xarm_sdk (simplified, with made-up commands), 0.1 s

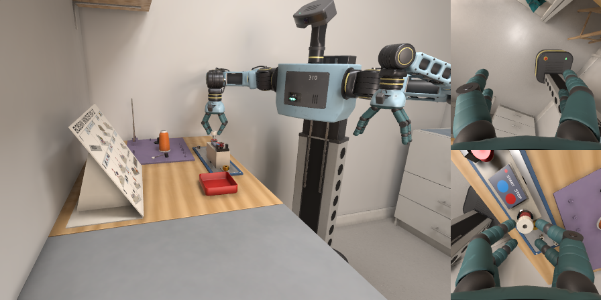R 359 -287 129, 0 0 -100, 55 -83 0, 29, tips 19 -23 131, 19 23 131, -19 23 131, -19 -22 131. L 285 360 219, 0 0 -100, 0 -100 0, 112, tips 19 66 131, 19 -66 131, -19 -66 131, -19 66 131. Base. Camera 1187 594 406, -68 -67 -29, -70 71 2
right.set_servo_cartesian([359.4, -286.6, 129.2, -179.9, -0.1, 33.6])
right.set_gripper_position(223)
right.move_thumb(18.7, -23.0, 131.3)
right.move_index(18.6, 22.5, 131.1)
right.move_middle(-18.6, 22.9, 130.8)
right.move_ring(-18.6, -22.5, 131.0)
left.set_servo_cartesian([285.1, 359.9, 219.4, -180.0, 0.1, 0.1])
left.set_gripper_position(850)
left.move_thumb(18.6, 66.1, 131.0)
left.move_index(18.6, -66.1, 131.0)
left.move_middle(-18.6, -66.1, 131.0)
left.move_ring(-18.6, 66.1, 131.0)
base.move(0.0, 0.0, 0.0)

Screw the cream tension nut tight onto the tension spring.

right.set_servo_cartesian([369.4, -293.2, 129.8, -180.4, 0.0, 72.6])
right.set_gripper_position(226)
right.move_thumb(18.6, -22.6, 131.1)
right.move_index(18.6, 22.3, 131.1)
right.move_ring(-18.6, -22.1, 131.1)
left.set_servo_cartesian([285.4, 359.9, 219.3, -180.0, 0.1, 0.0])
